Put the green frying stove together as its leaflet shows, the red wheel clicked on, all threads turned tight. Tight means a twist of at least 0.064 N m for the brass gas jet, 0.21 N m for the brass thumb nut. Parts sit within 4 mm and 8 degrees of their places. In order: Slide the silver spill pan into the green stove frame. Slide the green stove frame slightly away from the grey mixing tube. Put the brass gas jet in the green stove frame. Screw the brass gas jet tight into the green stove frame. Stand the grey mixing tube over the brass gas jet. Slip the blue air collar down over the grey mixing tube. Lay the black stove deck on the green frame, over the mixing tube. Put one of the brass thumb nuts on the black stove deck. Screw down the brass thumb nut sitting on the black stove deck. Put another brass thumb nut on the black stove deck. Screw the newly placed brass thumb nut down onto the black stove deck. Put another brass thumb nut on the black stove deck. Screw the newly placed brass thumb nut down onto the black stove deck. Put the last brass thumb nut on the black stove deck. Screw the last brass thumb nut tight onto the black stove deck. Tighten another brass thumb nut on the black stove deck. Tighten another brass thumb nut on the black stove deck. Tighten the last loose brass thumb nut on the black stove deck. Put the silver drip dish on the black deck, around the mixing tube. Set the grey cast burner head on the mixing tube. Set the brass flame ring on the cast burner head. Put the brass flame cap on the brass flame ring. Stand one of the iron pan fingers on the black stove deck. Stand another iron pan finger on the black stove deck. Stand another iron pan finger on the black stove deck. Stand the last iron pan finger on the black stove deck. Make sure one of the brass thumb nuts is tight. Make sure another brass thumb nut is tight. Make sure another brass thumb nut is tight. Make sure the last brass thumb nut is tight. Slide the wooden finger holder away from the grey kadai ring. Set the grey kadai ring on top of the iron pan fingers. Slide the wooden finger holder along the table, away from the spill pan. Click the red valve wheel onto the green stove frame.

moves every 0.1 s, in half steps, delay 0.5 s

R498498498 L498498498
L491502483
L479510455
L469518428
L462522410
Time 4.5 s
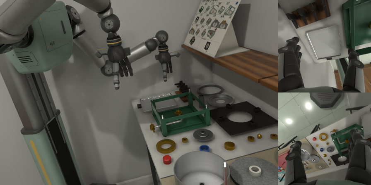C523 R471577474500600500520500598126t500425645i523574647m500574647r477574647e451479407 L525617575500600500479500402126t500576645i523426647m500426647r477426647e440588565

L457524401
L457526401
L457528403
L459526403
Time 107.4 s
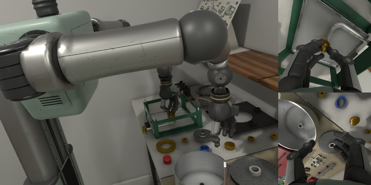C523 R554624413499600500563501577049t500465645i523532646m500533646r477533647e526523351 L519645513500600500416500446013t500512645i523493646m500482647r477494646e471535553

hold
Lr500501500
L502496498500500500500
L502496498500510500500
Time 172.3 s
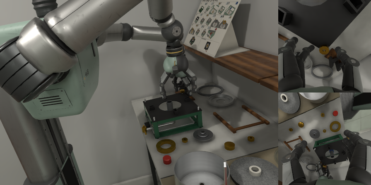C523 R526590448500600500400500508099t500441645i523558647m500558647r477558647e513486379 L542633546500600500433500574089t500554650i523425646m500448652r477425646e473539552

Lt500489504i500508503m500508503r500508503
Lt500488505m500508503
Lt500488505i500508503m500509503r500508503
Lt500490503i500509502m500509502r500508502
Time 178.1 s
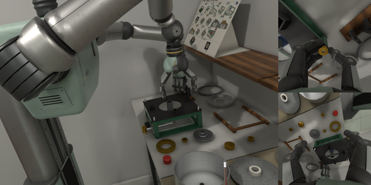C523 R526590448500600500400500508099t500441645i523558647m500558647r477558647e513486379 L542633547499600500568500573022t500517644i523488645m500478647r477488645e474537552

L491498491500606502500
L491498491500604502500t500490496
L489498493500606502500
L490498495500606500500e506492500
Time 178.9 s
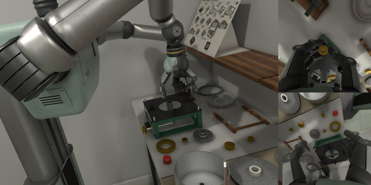C523 R526590447500600500400500508099t500441645i523558647m500558647r477558647e513486379 L543633545500600500563500423022t500517644i523488645m500477647r477488645e475536552

L494498498500500502500
hold
hold
L492498503500496500500t500492497m500509497
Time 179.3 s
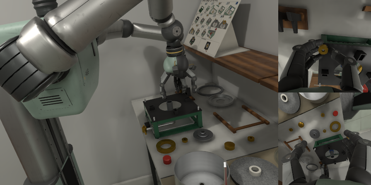C523 R526590447500600501400500508099t500441645i523558647m500558647r477558647e513486379 L543633545500600500518500402022t500517644i523488645m500477647r477488645e474534552

L492498503500494500500t500497499m500504499
L492498505500494500500t500500499m500499500
L492498505502486500500t500501500i500499500r500499500
L492498503502446500500i500498500m500498500r500498500
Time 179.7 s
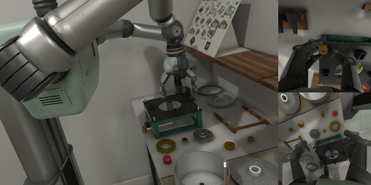C523 R526590447500600501400500508099t500441645i523558647m500558647r477558647e513486379 L543633545500600500517500401022t500517644i523488645m500477647r477488645e475534552

L494498502500406500500m500498500
L496500502500388500500t500500499i500497500m500497500r500497500
L498500502500384500500t500504499i500492501m500494500r500492501
L496498500500384500500t500505499i500491501m500496499r500491501
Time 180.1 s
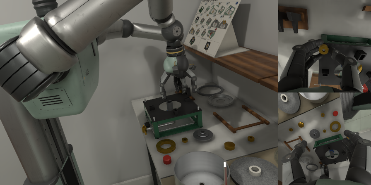C523 R526590447500600501400500508099t500441645i523558647m500558647r477558647e513486379 L542633545500600500523500403025t500520645i523488645m500477647r477488645e474534552

L496498500500382500500t500506500i500492502m500499500r500491502
L498498498500384500500t500505500i500494501m500502500
L498498496500386500500t500502500m500503500e506502498
L498496496500386500500r500498500
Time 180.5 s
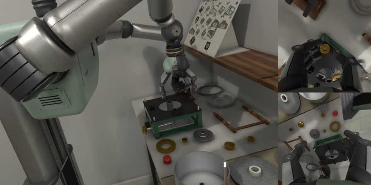C523 R526590447500600501400500508099t500441645i523558647m500558647r477558647e513486379 L542633545500600500584500445031t500523645i523484645m500474647r477484645e474535552

L500496496500386500500t500499500
L498498498500386500500r500499500
L498498498500388500500
L498496498500388500500
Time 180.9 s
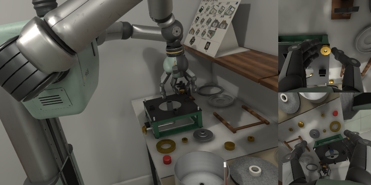C523 R526590448500600500400500508099t500441645i523558647m500558647r477558647e513486379 L542633546500600500596500530037t500528645i523476646m500473647r477476647e473536552

L498498498500386500500
L500498498500386500500
L498498498500386500500e506502498
L498496498500386500500
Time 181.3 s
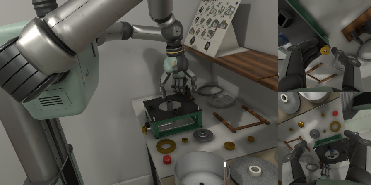C523 R526590447500600500400500508099t500441645i523558647m500558647r477558647e513486379 L542633545500600500540500592035t500527645i523475646m500474647r477475646e473537552

L500496498500386498500
L498498498500386500500
L498498498500388500500
L498498498500386500500
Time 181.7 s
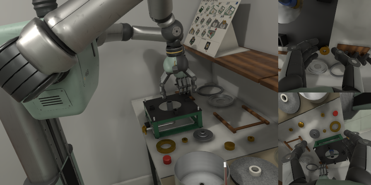C523 R526590448500600500400500508099t500441645i523558647m500558647r477558647e513486379 L542633545500600500456500590035t500527645i523475646m500474647r477475647e473538552

L496498498500386500500
L496496500500386500500
L498496500500386498500
L498498498500386498500e506502498
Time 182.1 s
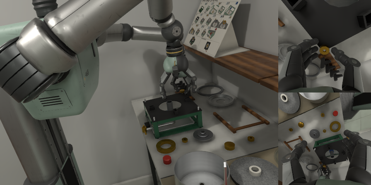C523 R526590447500600500400500508099t500441645i523558647m500558647r477558647e513486379 L542633545500600500403500525035t500527645i523475646m500474647r477475647e473540552

L496498498500396500500
L498496498500434500500
hold
hold
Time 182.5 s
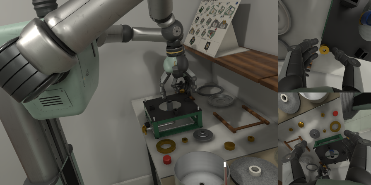C523 R526590447500600501400500508099t500441645i523558647m500558647r477558647e513486379 L542633546500600500419500442035t500527645i523475646m500474647r477475647e473541552

L498498496500500500500
hold
hold
L498498498502502500500t500499500i500501500m500502500r500502500
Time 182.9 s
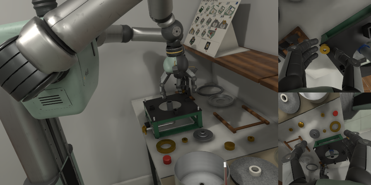C523 R526590448500600501400500508099t500441645i523558647m500558647r477558647e513486379 L542633546500600500457500410035t500527645i523475646m500474647r477475647e473541552

L498498496502504500500t500496500i500504500m500505500r500505500
L498496494500506500500t500492500i500508500m500505500
L498496496500506500500t500491500i500504500m500505500r500505500
L498498496500510500500t500496500i500504500m500501500r500505500
L498498496500522500500t500496500i500504500r500505500
L496498498500556500500t500499500i500501500m500503499r500501500
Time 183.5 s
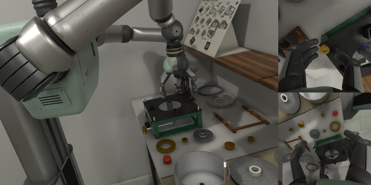C523 R526590448500600500400500508099t500441645i523558647m500558647r477558647e513486379 L542633545500600500456500410034t500527644i523475646m500475647r477476647e473541552

L496498498500592500500t500494498i500502499m500506498r500501499
L496496500500608500500t500490496i500504498m500509497r500503498
L496498500500610500500t500489495r500504498
L498498500500612500500t500489496i500504499m500510497r500504499
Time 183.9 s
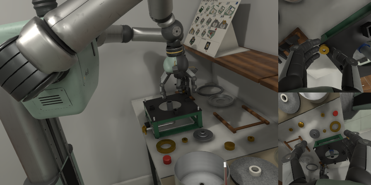C523 R526590448500600500400500508099t500441645i523558647m500558647r477558647e513486379 L542633545500600500450500414025t500520645i523481646m500478647r477481647e473541552

L498496500500614500500
L500496500500614500500t500491497m500511497
L500496500500612500500i500501500e506490500
L500496498500612500500m500512497r500501500
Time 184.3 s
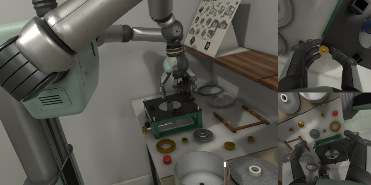C523 R526590448500600500400500508099t500441645i523558647m500558647r477558647e513486379 L542633545500600500407500464023t500519644i523484645m500478647r477484645e473540552

L500496498502614500500
L500496498502612500500
L500496498500610500500
L500498498500612500500
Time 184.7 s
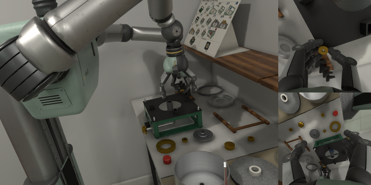C523 R526590448500600500400500508099t500441645i523558647m500558647r477558647e513486379 L542633546500600500412500547022t500518644i523487644m500478647r477487645e473539552

L500498496502614500500
L500496496502614500500
L498496496502612502500
L498498496502612502500
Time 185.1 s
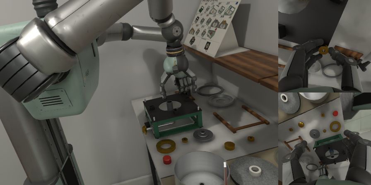C523 R526590448500600500400500508099t500441645i523558647m500558647r477558647e513486379 L542633546500600500478500597022t500518644i523488644m500478647r477488645e473538552

L498498496500610500500e510494497
L498496496500612500500
L496496496500612500500
L496498496500614500500
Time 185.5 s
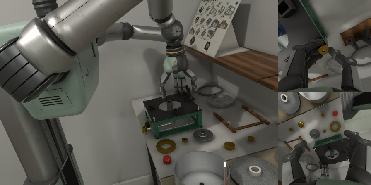C523 R526590448500600500400500508099t500441645i523558647m500558647r477558647e513486379 L543633546500600500559500581022t500518644i523488644m500478647r477488645e474538552

L496498496500614500500
L496496496502612500500
L496496498502612500500
L496498498500612500500
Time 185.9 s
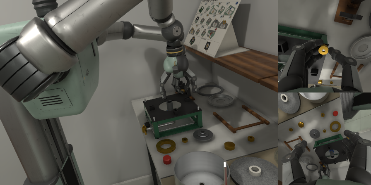C523 R526590447500600501400500508099t500441645i523558647m500558647r477558647e513486379 L543633546500600500598500520022t500518644i523488644m500478647r477488645e475536552

L496498498500602500500e502488500
L496496498500564500500
L498496498500522500500
hold
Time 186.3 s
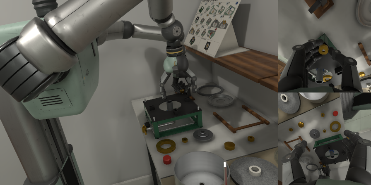C523 R526590447500600501400500508099t500441645i523558647m500558647r477558647e513486379 L543633545499600501572501431022t500518644i523488644m500478647r477488645e475536552

hold
L498496500500498498500t500492498i500501500m500509498
L498496502500496498500t500497499m500503499
L496498502500494500500t500501500i500499500m500499500
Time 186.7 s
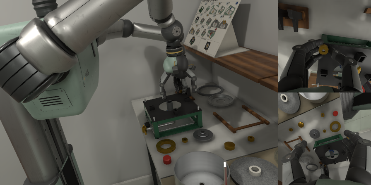C523 R526590447500600500400500508099t500441645i523558647m500558647r477558647e513486379 L543633545500600501521501402022t500518644i523488644m500478647r477488645e475534552

L496498504500486500500r500499500
L498498502500450500500i500498500m500498500r500498500
L498498500500408500500t500500499i500498500m500498500
L496498500500390500500t500501499i500496500m500496500r500496500
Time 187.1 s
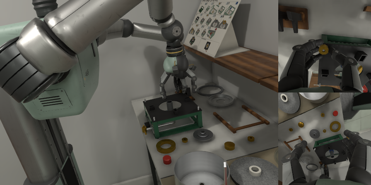C523 R526590447500600501400500508099t500441645i523558647m500558647r477558647e513486379 L543633545500600500521500402023t500519645i523488644m500478647r477488645e475534552

L496498500500386498500t500505499i500491501m500495500r500491501
L498498498500386498500t500505500i500491502m500497500r500490502
L498496496500386500500t500506500i500492501m500500499
L498496496498386500500t500503500i500495501r500495501
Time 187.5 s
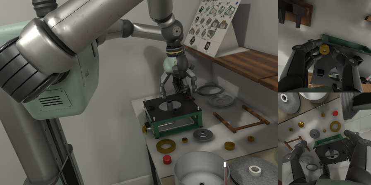C523 R526590447500600501400500508099t500441645i523558647m500558647r477558647e513486379 L543633545500600500555500417027t500522645i523487644m500477647r477487645e475534552

L498498496498386500500t500501501
L498498496500386500500r500498500
L500498496500388500500
L498498498500388500500
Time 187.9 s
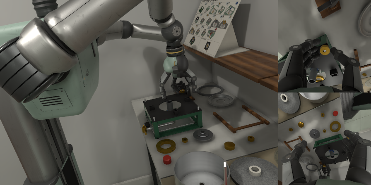C523 R526590448500600500400500508099t500441645i523558647m500558647r477558647e513486379 L542633546500600500599500488035t500526644i523478646m500473647r477478646e474536552

L498496498500386500500e504500498
L498498498500386500500
L498496498500388498500i500499500
L498498498500386500500
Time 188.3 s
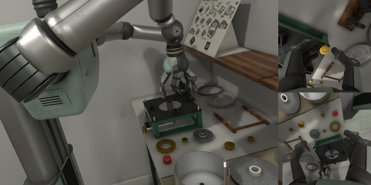C523 R526590448500600501400500508099t500441645i523558647m500558647r477558647e513486379 L542633545500600500574500567035t500527645i523476646m500474646r477475646e474537552

L498498498500386500500
L498498498500388500500
L498496498500388498500
L498498498500388498500
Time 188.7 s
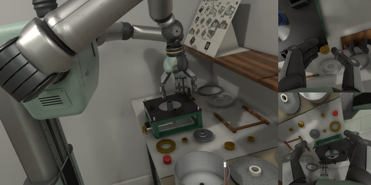C523 R526590447500600501400500508099t500441645i523558647m500558647r477558647e513486379 L543633545500600500498500600035t500527645i523476646m500474646r477475646e474538552

L498496498500386500500
L498498498498386500500e504500498
L498498500500388498500
L498496500500386500500
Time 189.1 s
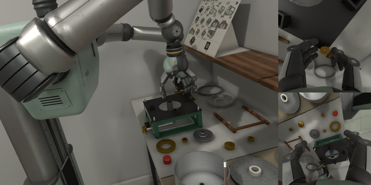C523 R526590448500600500400500508099t500441645i523558647m500558647r477558647e513486379 L543633545500600500423500564035t500527645i523475646m500474646r477475646e473539552

L496498498498388500500
L498498498500388498500
L498498498500396500500
L498496498500434500500
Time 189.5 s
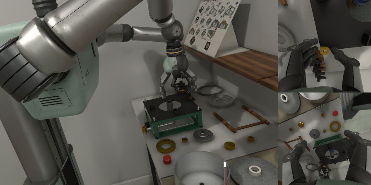C523 R526590447500600500400500508099t500441645i523558647m500558647r477558647e513486379 L543633546500600500402500482035t500527645i523475646m500474646r477475646e473540552

hold
hold
L498498498500500500500
hold
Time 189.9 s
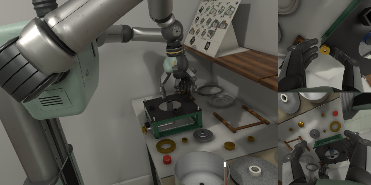C523 R526590448500600500400500508099t500441645i523558647m500558647r477558647e513486379 L543633546500600500439500421035t500527645i523475646m500474646r477475646e473541552

L498496496t500498499i500501500m500501500r500502500
L498496494500502500500t500494499i500504500m500504500r500505500
L496498494500504500500t500494500i500508500m500508500
L496498494500506498500i500504500m500509500r500505500
L496498496500506498500t500496500i500504500m500504500r500505500
L496496496500510500500t500495500i500504500m500499500r500505500
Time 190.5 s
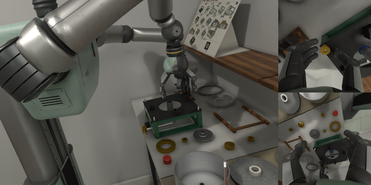C523 R526590448500600500400500508099t500441645i523558647m500558647r477558647e513486379 L543633546500600500456500410035t500527645i523475646m500475646r477475646e473541552

L496498496500522500500t500498499i500501500m500502499r500501500
L498498496500556500500t500494498i500502499m500506498r500501499
L496498498502592500500t500490496i500503498m500510497r500503498
L496498500502608500500
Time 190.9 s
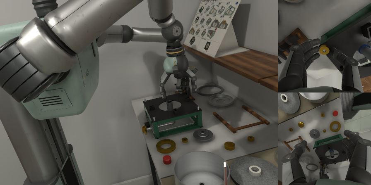C523 R526590448500600500400500508099t500441645i523558647m500558647r477558647e513486379 L542633545501600500452500412025t500522645i523480646m500479647r477481646e472541552

L496498502500612500500t500491496i500503499m500510497r500503499
L498496502500610500500t500492497e508490499
L498496502502612500500t500491497i500502500m500511497r500502500
L500496500502614500500
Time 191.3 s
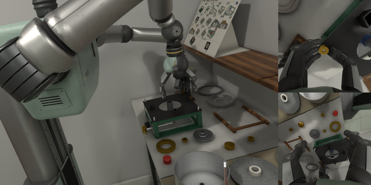C523 R526590447500600500400500508099t500441645i523558647m500558647r477558647e513486379 L542633545500600500428500431024t500520644i523483646m500478647r477483646e473541552

L500498500500610500500
L500498500500610500500i500501500m500512497r500501500
L500496500502612500500
L502496498502612500500
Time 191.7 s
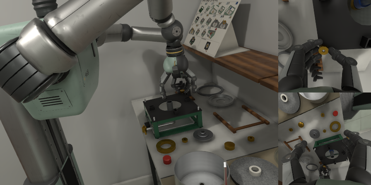C523 R526590447500600500400500508099t500441645i523558647m500558647r477558647e513486379 L542633546500600500402500519022t500518644i523486644m500478647r477486645e473539552

L502498498502612500500
L502498498502612500500
L500498498500612500500
L500498496500612500500e512492497
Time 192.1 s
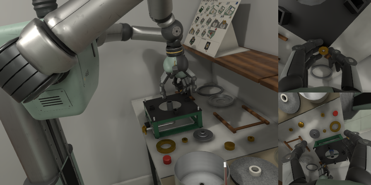C523 R526590448500600500400500508099t500441645i523558647m500558647r477558647e513486379 L542633546500600500449500586022t500518644i523487644m500478647r477487645e473538552

L500498496502612500500
L500498496502614500500
L500498494502612500500
L500498494502612500500
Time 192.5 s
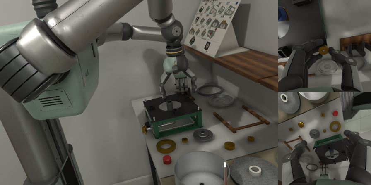C523 R526590447500600500400500508099t500441645i523558647m500558647r477558647e513486379 L543633546500600500531500595022t500518644i523487644m500478647r477488645e473538552

L498498494500612500500
L498498494500612500500
L496498496502612500500
L496498496502612500500
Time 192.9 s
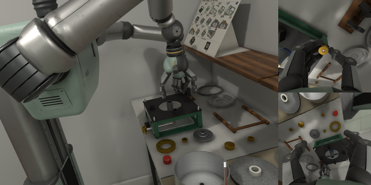C523 R526590447500600500400500508099t500441645i523558647m500558647r477558647e513486379 L543633546500600500592500540022t500518644i523487644m500478647r477488645e475536552

L496498496500610500500
L496498496500612500500
L494498496500604500500e502488500
L496498498500566500500
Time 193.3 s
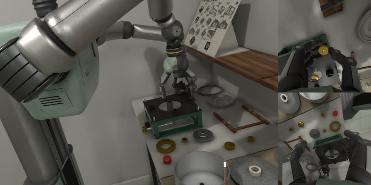C523 R526590448500600500400500508099t500441645i523558647m500558647r477558647e513486379 L543633545500600500590500457022t500518644i523487644m500478647r477488645e475536552

hold
Lt500493498
Lt500497499i500498501m500510497r500498501
Lt500499500m500507498
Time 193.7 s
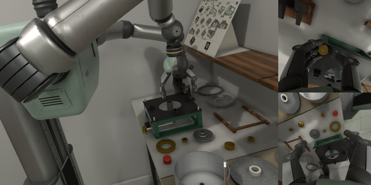C523 R526590447500600500400500508099t500441645i523558647m500558647r477558647e513486379 L543633545500600500530500405022t500518644i523487644m500478647r477488645e475534552

L496498500500498498500t500499500i500499500m500502500r500499500
L496498500500496498500t500499499i500501499m500499500r500501499
L496498500500494500500t500499499i500500499r500500499
L496498502500488500500t500500499m500498500
L496498502500450500500i500498500m500498500r500498500
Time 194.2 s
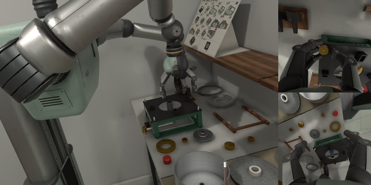C523 R526590447500600500400500508099t500441645i523558647m500558647r477558647e513486379 L543633545500600500520500402022t500519644i523486645m500479647r477487645e475534552

L496498500500408500500t500502499i500496500m500496500r500496500
L498498498500390500500t500505500i500492501m500495500r500491501
L498498498500386500500t500506500i500491502m500497500r500491502
L500496498500386500500m500500499r500492502
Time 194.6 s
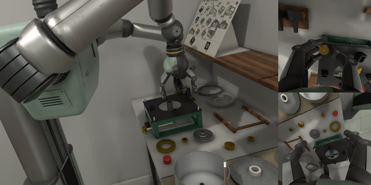C523 R526590447500600501400500508099t500441645i523558647m500558647r477558647e513486379 L543633545500600500526500403025t500520644i523487644m500477647r477487644e475534552

L498496498500388500500t500503500i500495501
L498496494498388498500t500501501i500497501
L498498496500386498500
L498498496500388500500m500501500r500499500
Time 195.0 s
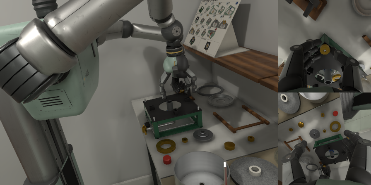C523 R526590448500600500400500508099t500441645i523558647m500558647r477558647e513486379 L542634546500600500586500449034t500525644i523480645m500473647r477480645e474535552

L500498496500388500500t500499500
L500498498500386500500
L498498498498386500500e506500498
L498498498498386500500
